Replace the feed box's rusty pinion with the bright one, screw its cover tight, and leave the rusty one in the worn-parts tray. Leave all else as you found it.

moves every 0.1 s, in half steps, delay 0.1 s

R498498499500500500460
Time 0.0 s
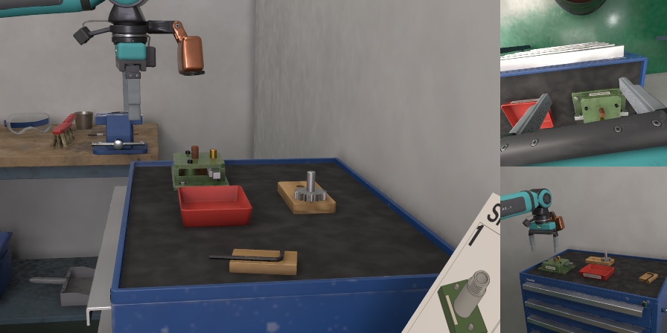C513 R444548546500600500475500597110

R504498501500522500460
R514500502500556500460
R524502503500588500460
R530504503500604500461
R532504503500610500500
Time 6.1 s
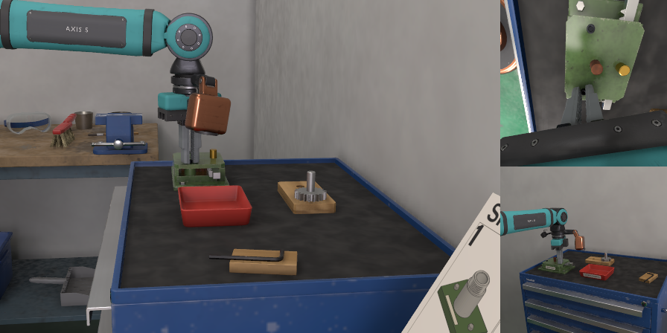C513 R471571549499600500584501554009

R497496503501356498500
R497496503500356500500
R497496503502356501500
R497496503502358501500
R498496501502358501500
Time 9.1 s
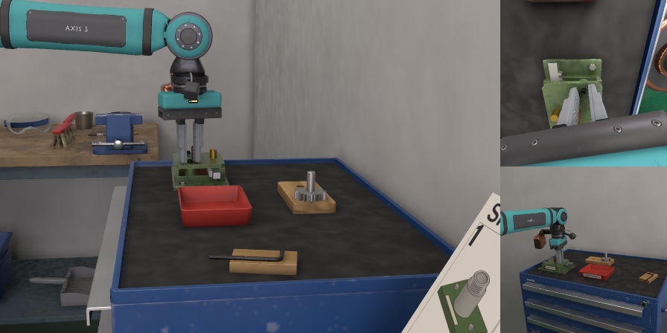C513 R471571549500600500403500474017

R498498501501644498500
R498498501501644498500
R498498499500644500500
R498498499500642500500
R498498499500642500500
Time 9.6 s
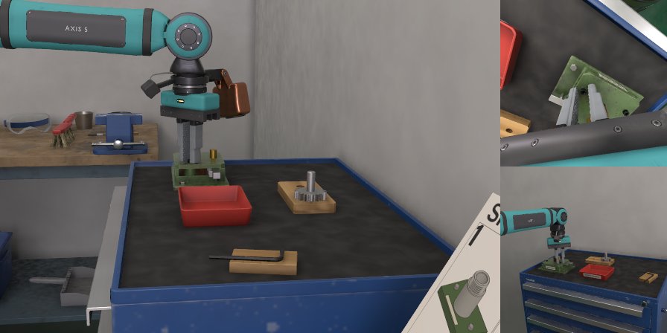C513 R471571549500600500429500570017

R498498501500642500500
R498498501500644500500
R498498501498644499500
R498498501498644499500
R498496501498644499500
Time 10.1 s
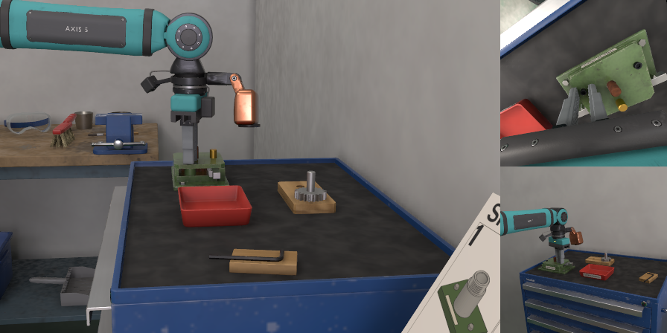C513 R471571549500600500523500597017

R498496501500644500500
R498496499500642500500
R498498499500642500500
R498498499500642500500
R498498501500644500500
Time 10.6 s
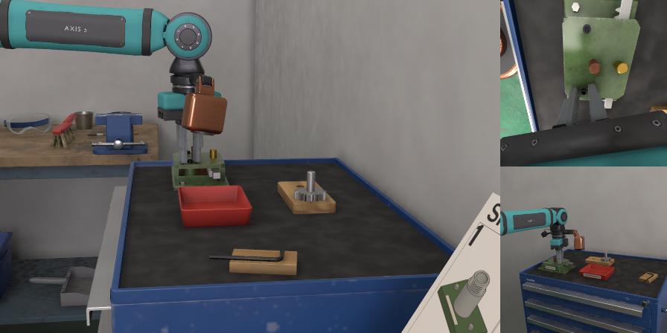C513 R471571549500600500595500531017

R498498501500644500500
R498498501499644502500
R498496499499644502500
R498496499499644502500
R498498499500636500500
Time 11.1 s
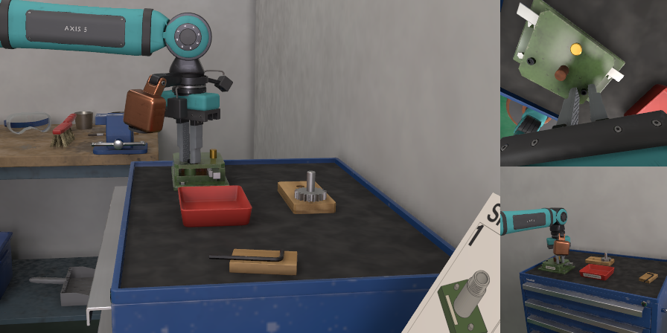C513 R471571549500600500575500434017

R498498501500598500500
R498498501500546500484
R498496501500472500500
R498498499500414500500
R498498501500374500500
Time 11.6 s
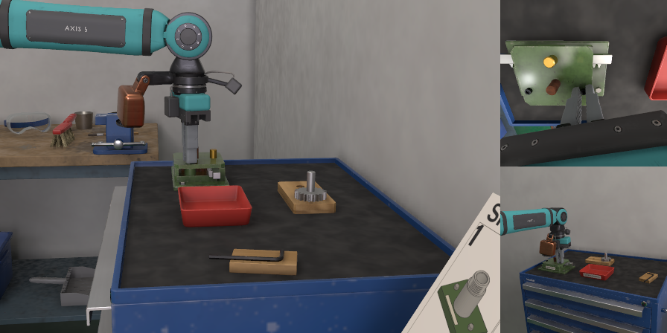C513 R471571549500600500543500410009

R498498501500360500500
R498498501500356500500
R498498501500356500500
R498498501500358500500
R498498501500358500500
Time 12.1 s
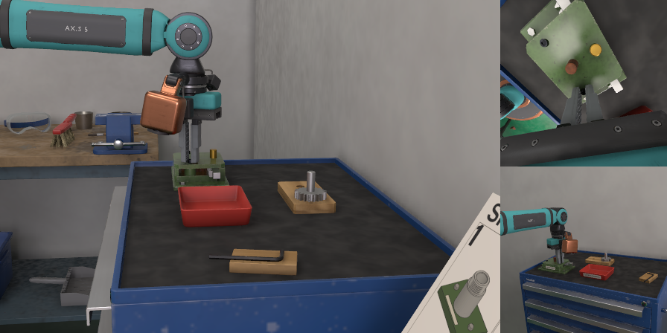C513 R471571549500600500599500486009

R498498501500356500500
R498498501501356498500
R498498501501356498500
R498498501501358498500
R498498501500356500500
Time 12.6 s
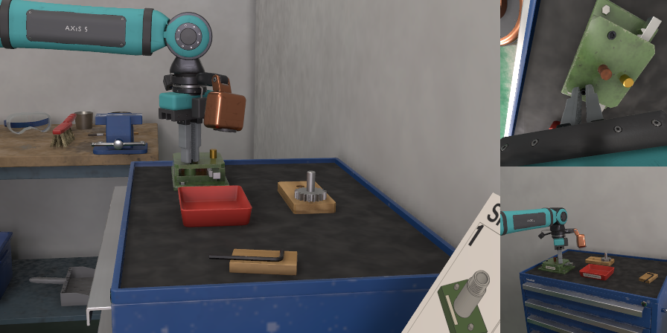C513 R471571549500600499563500578009

R498498501500356500500
R498498501502356501500
R498498501502358501500
R498498501502358501500
R498498501500358500500
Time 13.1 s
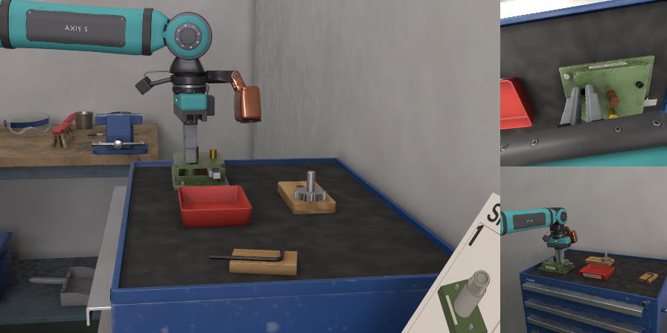C513 R471571549500600500466500594009

R498498501500356500500
R498498501500356500500
R498498501500356500500
R498498501500356500500
R498498501499356502500
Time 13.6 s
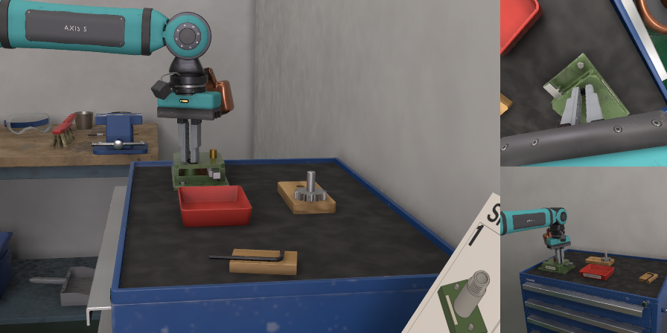C513 R471570549501600500402501520009

R498498501499356502500
R498498501499358502500
R498498501499358502500
R498498501500358500500
R498498501500364500500
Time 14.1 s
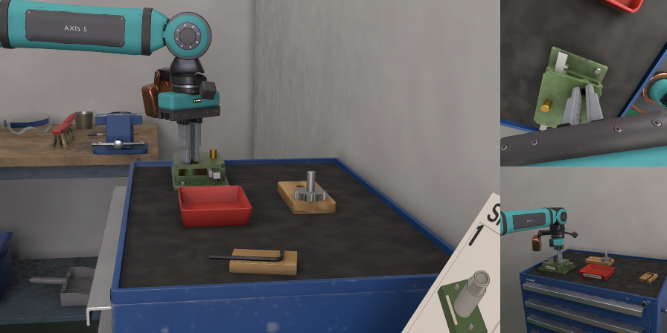C513 R471570549500600500432500426009

R498498501500402500500
R498498501500446500500
hold
hold
hold
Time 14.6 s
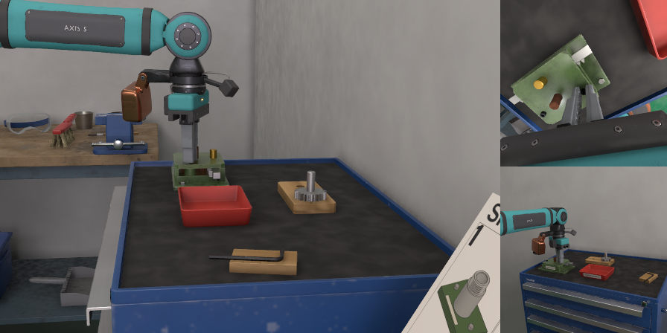C513 R471570549500600500480500402009

hold
R498498501500546500510
R498498501500592500507
R498498501500628500500
R498498499500640500500
R498498499500642500500
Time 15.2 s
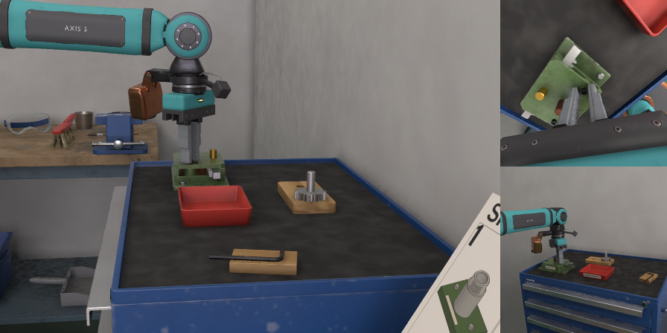C513 R471571549500600500444500417016

R498498499500644500500
R498498499500644500500
R498498501501644498500
R498498501501644498500
R498498501501642498500
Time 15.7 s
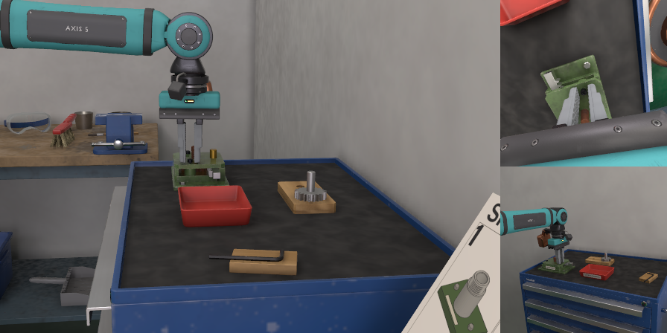C513 R471571549500600500400500505016

R498496499501642498500
R498498499500642500500
R498496499500644500500
R498498501500644500500
R498498501500644500500
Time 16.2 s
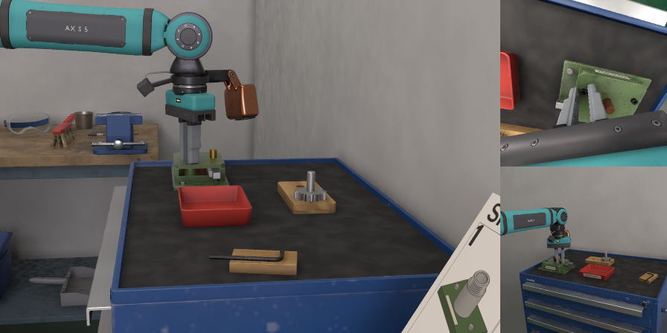C513 R471571549500600500452500588016

R498498501500644500500
R498498501498644499500
R498498499498644499500
R498498501498642499500
R498496501500642500500
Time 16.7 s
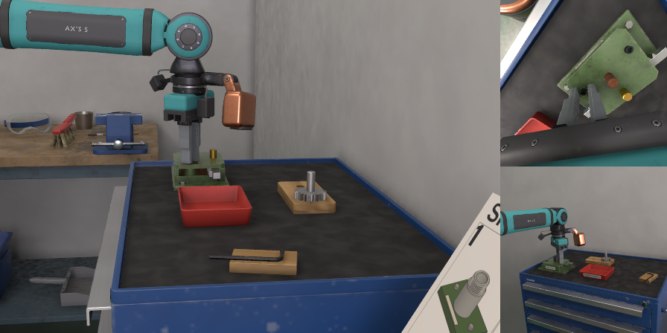C513 R471571549500600500551500586016

R498496501500642500500
R498496499500644500500
R498498499500644500500
R498498499500644500500
R498498501500644500500
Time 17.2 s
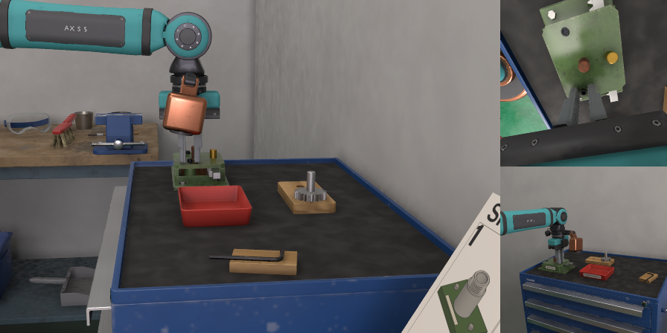C513 R471571549500600500600500501016

R498498501500642500500
R498498501500642500500
R498498499500636500500
R498496499502598501500
R498496499502546501484
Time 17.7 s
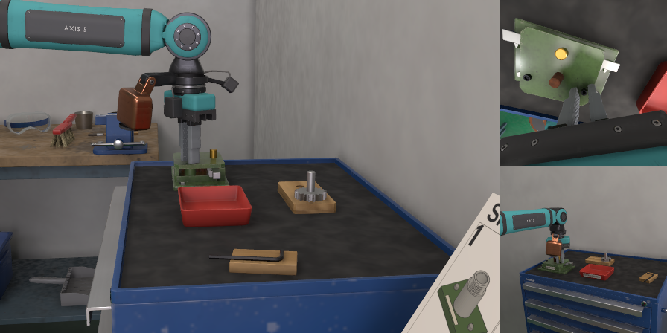C513 R471571549501600500553499415016

R498496501502474501500
R498498501500414500500
R498498501500376500500
R498498501500360500500
R498498501498356499500
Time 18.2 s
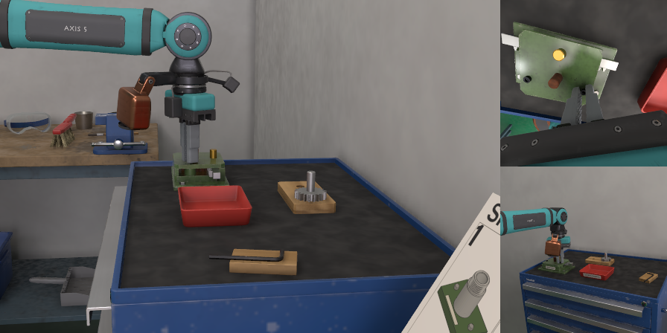C513 R471571549500600500565500424009

R498498501498356499500
R498498501498356499500
R498498501500356500500
R498498501500356500500
R498498501500356500500
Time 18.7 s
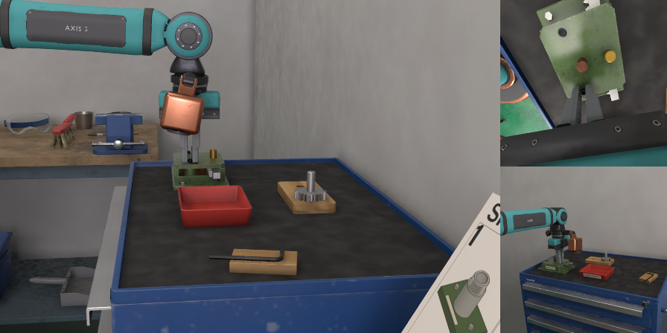C513 R471570549500600500599500517009

R498498501501358498500
R498498501501358498500
R498498501502358499500
R498498501502356501500
R498498501500356500500
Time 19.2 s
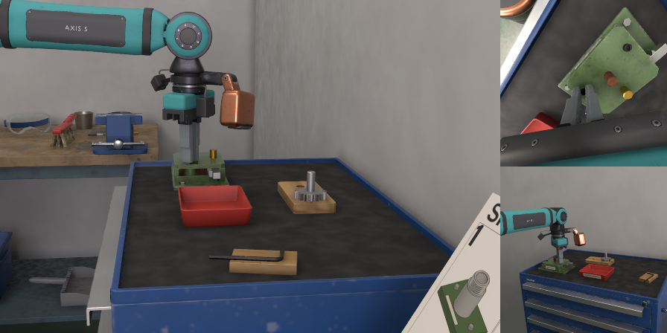C513 R471570549500600499537500593009

R498498501500356500500
R498498501500356500500
R498498501502356501500
R498498501502356501500
R498498501502358501500
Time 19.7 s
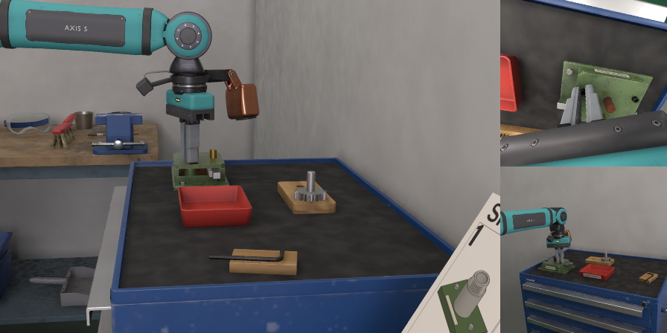C513 R471570549500600499439501579009

R498498501500358500500
R498498501500358500500
R498498501500356500500
R498498501499356502500
R498498501499356502500
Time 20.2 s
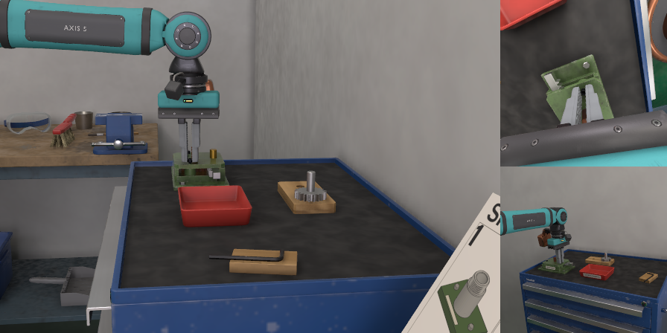C513 R471570549501600500401501489009

R498498501499356502500
R498498501500356500500
R498498501500364500500
R498498501500402500500
hold
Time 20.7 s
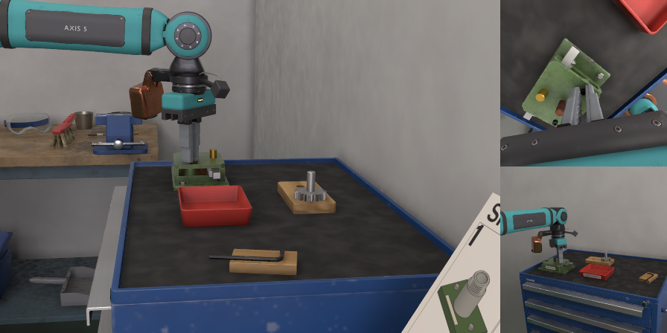C513 R471570549500600500458500409009

hold
hold
hold
hold
R498498501500546500510
R498498501500590500507
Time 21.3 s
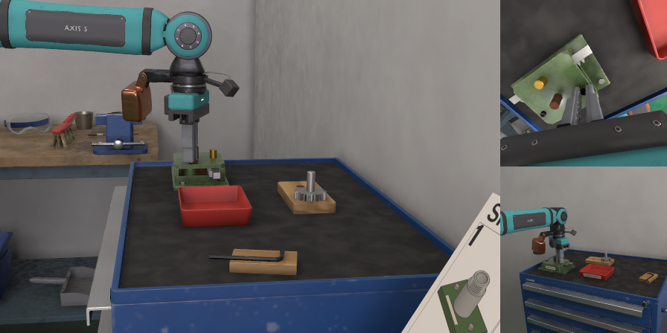C513 R471570549500600500480500402009

R498498501500628500500
R498498499500640500500
R498498499500644500500
R498498499500644500500
R498498501500644500500
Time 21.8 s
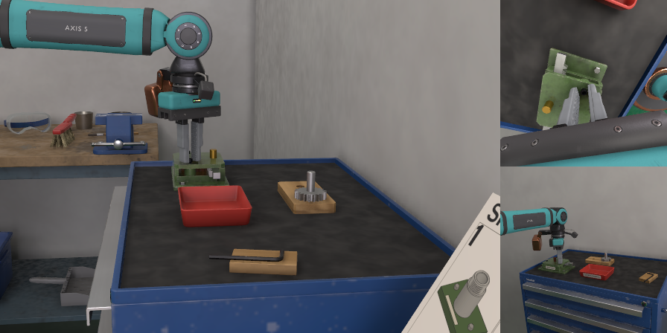C513 R471570549500600500416500446016

R498498501501644498500
R498498501501642498500
R498498499501642498500
R498498499500642500500
R498498499500644500500
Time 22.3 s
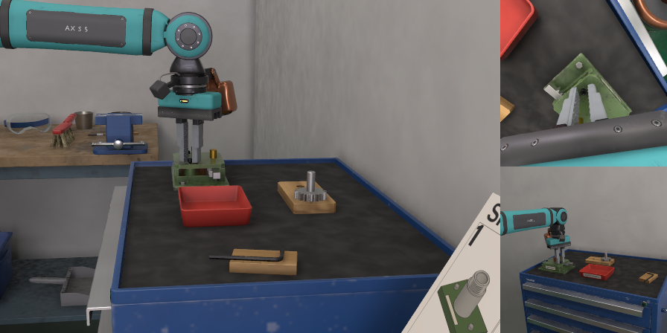C513 R471571549500600500410500544016

R498496501500644500500
R498496501500644500500
R498496501500644500500
R498498501498644499500
R498498499498644499500
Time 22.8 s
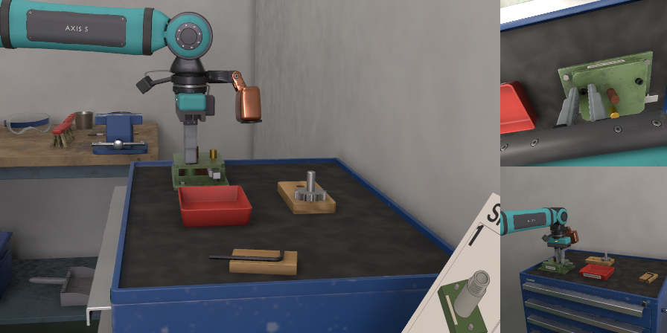C513 R471570549500600501492499600016

R498498501498642499500
R498498499500642500500
R498498501500642500500
R498498499500644500500
R498498501500644500500
